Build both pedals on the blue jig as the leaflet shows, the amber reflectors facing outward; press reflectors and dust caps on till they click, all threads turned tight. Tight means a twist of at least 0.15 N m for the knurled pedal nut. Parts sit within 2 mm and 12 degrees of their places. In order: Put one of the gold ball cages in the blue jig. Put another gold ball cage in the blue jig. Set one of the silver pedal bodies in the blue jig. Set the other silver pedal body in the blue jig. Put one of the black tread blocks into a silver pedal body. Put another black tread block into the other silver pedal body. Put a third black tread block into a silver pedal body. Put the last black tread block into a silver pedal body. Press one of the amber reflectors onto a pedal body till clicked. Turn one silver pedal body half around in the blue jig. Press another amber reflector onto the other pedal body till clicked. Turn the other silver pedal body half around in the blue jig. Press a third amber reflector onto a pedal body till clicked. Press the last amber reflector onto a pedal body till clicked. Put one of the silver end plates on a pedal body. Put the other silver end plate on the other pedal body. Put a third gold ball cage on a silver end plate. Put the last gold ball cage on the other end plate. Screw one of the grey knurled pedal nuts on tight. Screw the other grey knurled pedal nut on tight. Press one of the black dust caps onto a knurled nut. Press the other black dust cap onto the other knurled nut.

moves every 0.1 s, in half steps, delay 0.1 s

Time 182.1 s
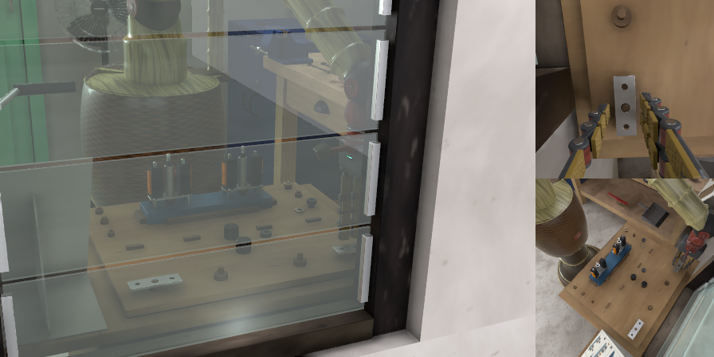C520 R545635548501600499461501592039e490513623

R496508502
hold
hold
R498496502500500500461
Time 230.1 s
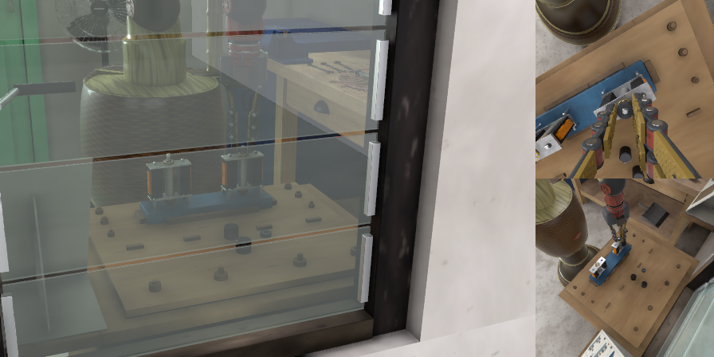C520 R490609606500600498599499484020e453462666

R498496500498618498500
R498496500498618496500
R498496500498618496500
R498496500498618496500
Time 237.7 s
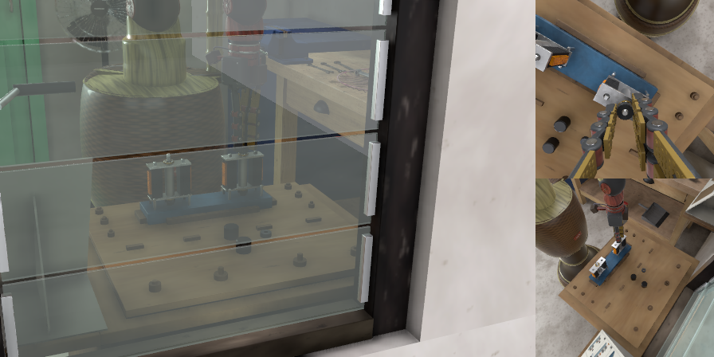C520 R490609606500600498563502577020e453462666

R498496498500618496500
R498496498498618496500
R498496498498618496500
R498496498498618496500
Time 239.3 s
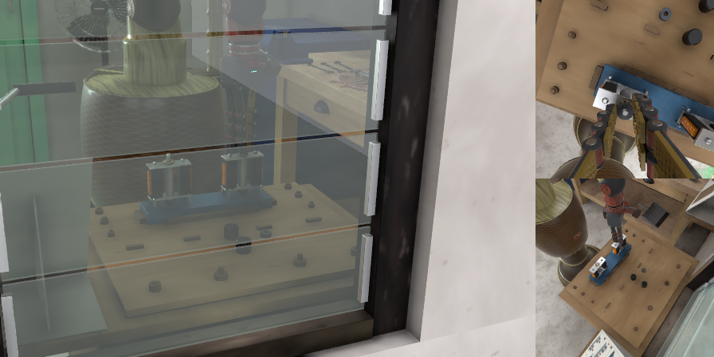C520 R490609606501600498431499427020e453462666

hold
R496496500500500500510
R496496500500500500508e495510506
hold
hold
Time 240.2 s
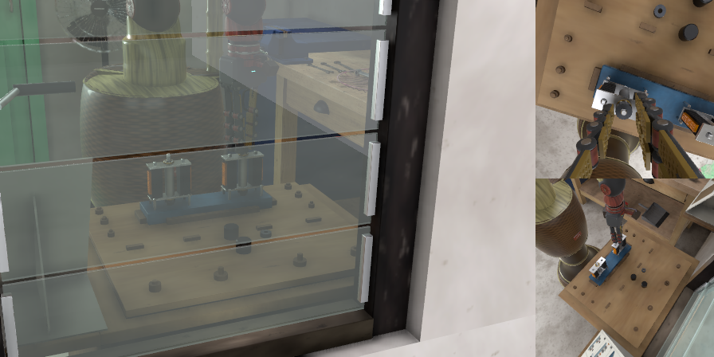C520 R490609605501600498429499429028e452462666

R498498502498410500500
R498496502498388502500
R496496502500384502500
R498496500500382502500
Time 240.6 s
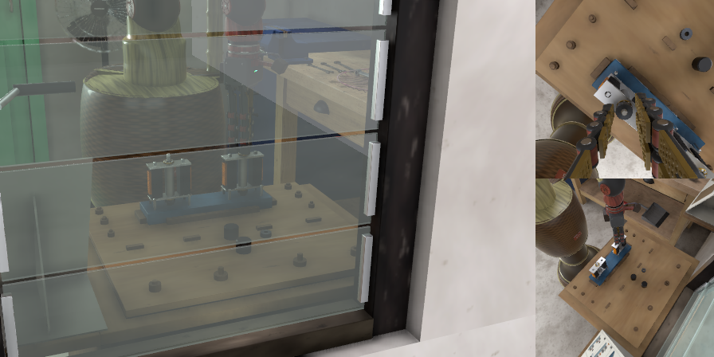C520 R490609606501600497473498404028e452462667

R498498500500382502500
R498498502500382502500
R496498502500382502500
R496496500500382502500
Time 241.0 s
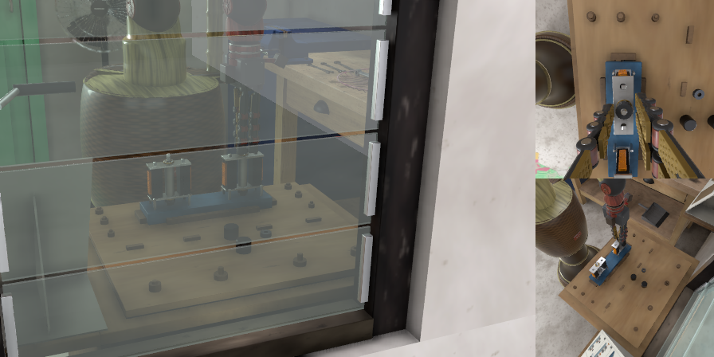C520 R490609606501600498553498415028e453462666

R496496500500382502500
R498496502500382502500
R498498502500382500500
R498498502500382500500
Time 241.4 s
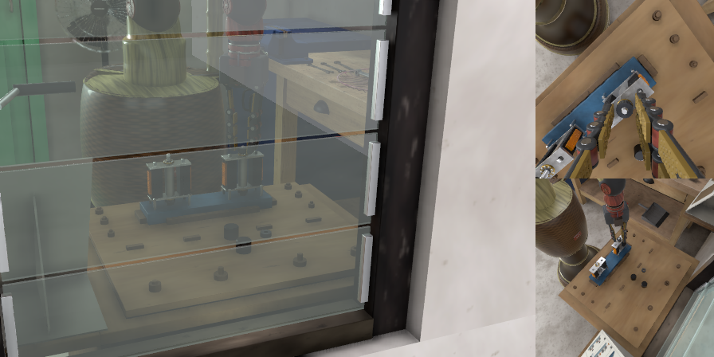C520 R490609606501600498598499482028e453462666

R496498500500382502500
R498498502500382502500
R498496502500382502500
R498496502498382502500
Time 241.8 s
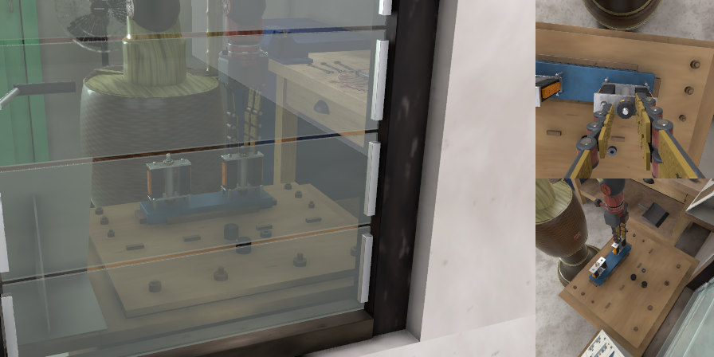C520 R490609606501600498579501561028e453462666

R498496500498382502500
R498498502500382502500
R496498500500382502500
R496498500500382502500
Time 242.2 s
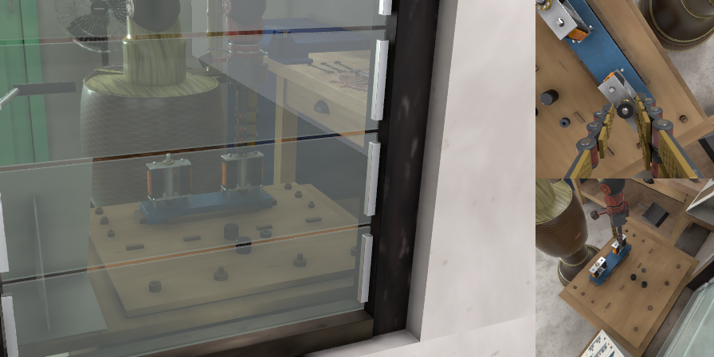C520 R490609606501600498508502600028e453462666

R498496500500382502500
R498496502500382502500
R498496502500382500500
R498498502500382500500
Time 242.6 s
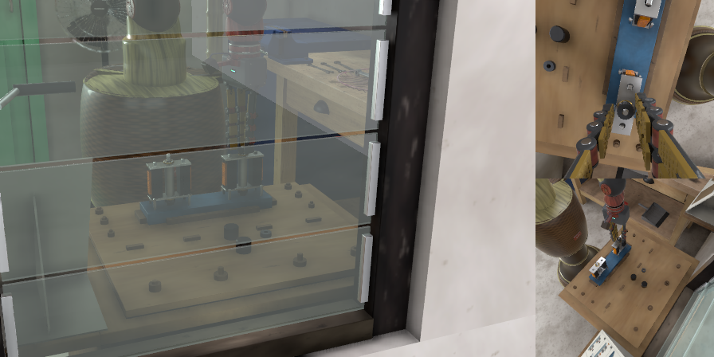C520 R490609605501600498432502573028e453462666

R498498502498382500500
R498496502498382502500
R496496502500390502500
R498496502500430502500
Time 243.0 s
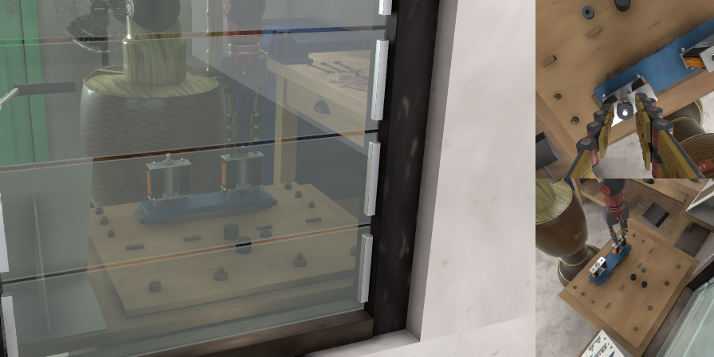C520 R490609606501600497400501498028e453462666

R498498500500472500500
hold
R496498502500500500472
R496496502
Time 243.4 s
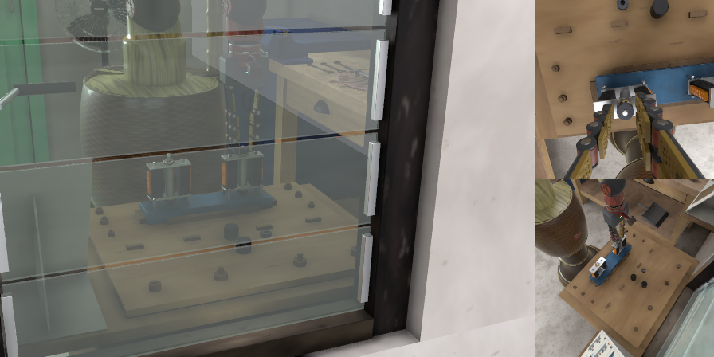C520 R490609605501600498406500467028e453462666

hold
hold
hold
hold
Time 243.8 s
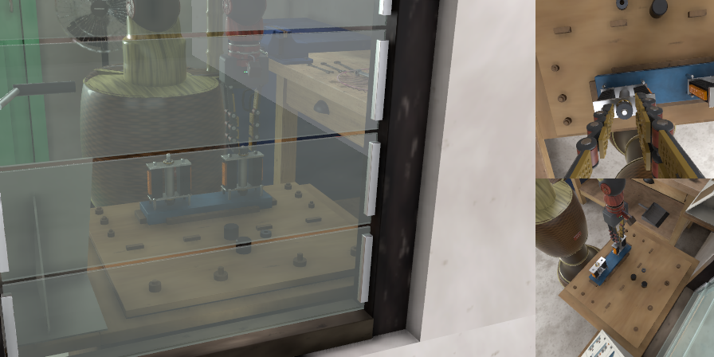C520 R490609606501600498405500467026e453462666

hold
hold
hold
hold
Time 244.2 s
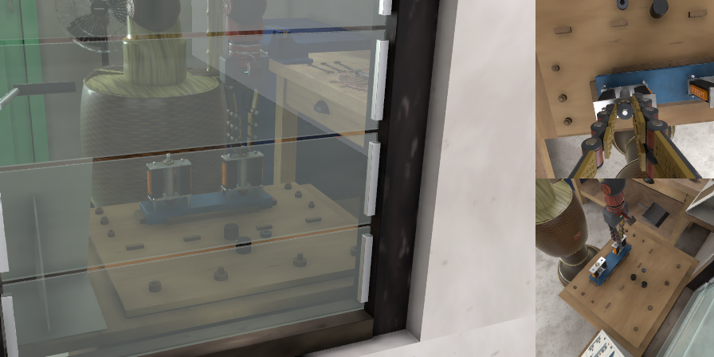C520 R490609606501600498405500467020e453462666

R496498500500508498500
R496498500500546498500
R496498502500588498500
R496498502500614498500
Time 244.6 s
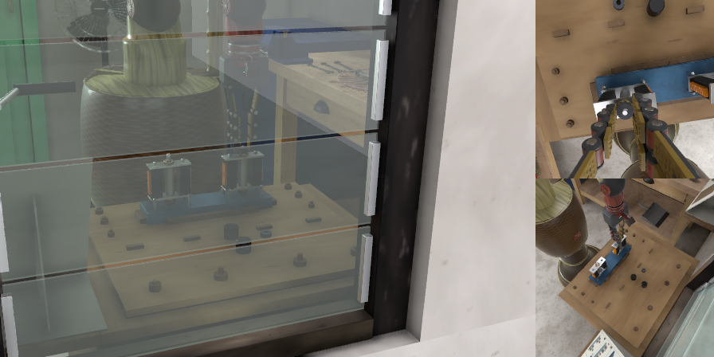C520 R490609606501600498402501479019e453462666

R498498502500618498500
R498498502500618498500
R498498502500618498500
R498498502500618498500
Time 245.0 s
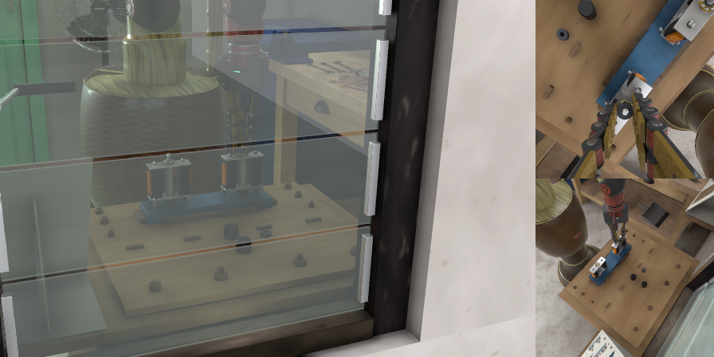C520 R490609606501600498417502556019e453462666

R498498502500618498500
R498498500500618496500
R498498500500618496500
R498498500500618496500
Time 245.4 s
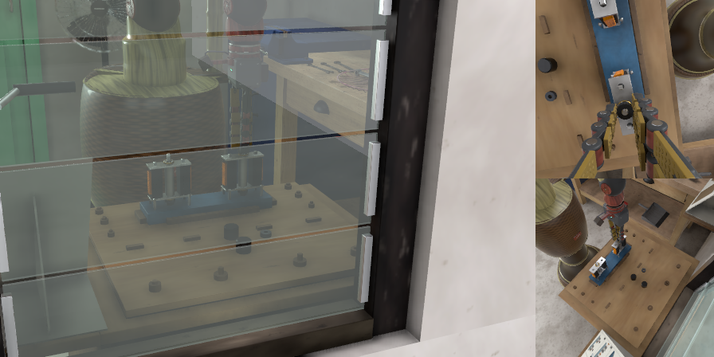C520 R490609606500600498486502599019e453462666

R498498500500618498500
R498498500500618498500
R498498500500618496500
R498498500500620496500
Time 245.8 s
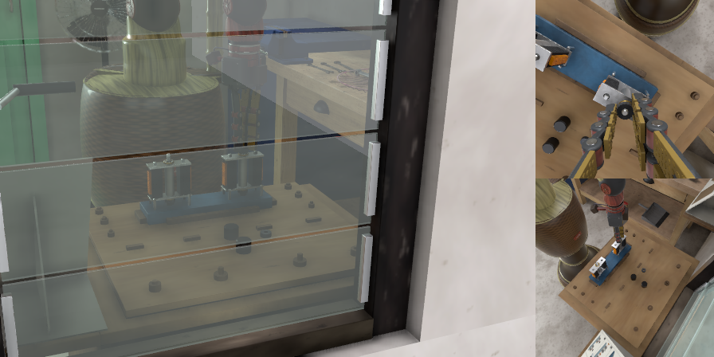C520 R490609606500600498563502577019e453462666

R498498500500620496500
R498498500500618496500
R498498500500618496500
R498498500500618498500
